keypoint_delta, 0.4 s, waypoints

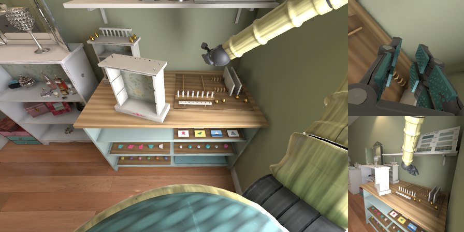R 199 358 824, -3 41 91, 84 -49 25, 25. Base. Camera 614, 0 73 69, 100 0 0

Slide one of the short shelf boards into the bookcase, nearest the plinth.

R586523547509560454519583449 B500500500
